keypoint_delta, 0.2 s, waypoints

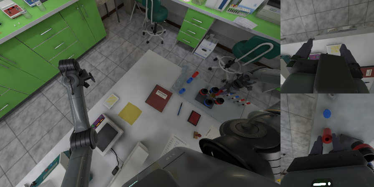R 700 740 306, 0 100 0, -16 0 -99, 33. L -379 586 305, -16 99 7, 84 10 53, 94. Camera 814, 0 93 36, 100 0 0

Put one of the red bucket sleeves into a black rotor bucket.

R500500500498500490502500510 L500500500
